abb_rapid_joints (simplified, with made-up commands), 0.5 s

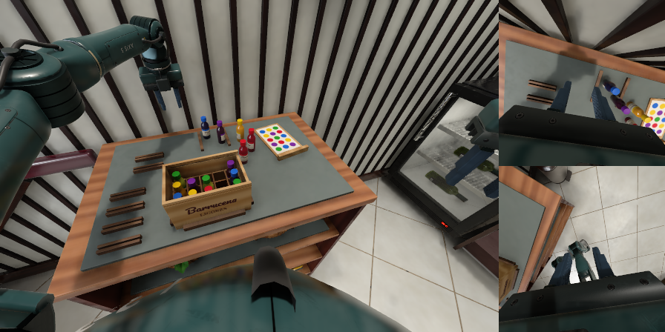R joints 140 77 -119 122 -70 102 -110, 335 -335 234, 0 0 -100, -43 -90 0, 40. L joints 100 21 -105 30 -81 83 -147, 676 318 166, 16 7 -98, 42 -91 0, 40. Torso joints 386. Base. Head 5 45. Camera 111 7 467, 70 6 -71, 9 -100 0
T_ROB_R: MoveAbsJ [140.5,76.8,-118.5,122.2,-70.1,101.9,-110.1], v10, fine, tool0;
T_ROB_R: g_MoveTo 39.8;
T_ROB_L: MoveAbsJ [99.6,21.3,-104.9,30.0,-81.2,83.5,-147.3], v10, fine, tool0;
T_ROB_L: g_MoveTo 39.6;
Set_torso [386.4];
Set_base [0.0,0.0,0.0];
Set_head [5.0,45.1];

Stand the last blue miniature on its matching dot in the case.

T_ROB_R: MoveAbsJ [140.6,76.7,-118.5,122.3,-69.9,102.0,-109.9], v150, fine, tool0;
T_ROB_L: MoveAbsJ [99.7,21.7,-104.9,30.5,-81.2,83.4,-147.2], v200, fine, tool0;
Set_base [23.4,-58.2,-1.9];
Set_head [4.9,45.1];
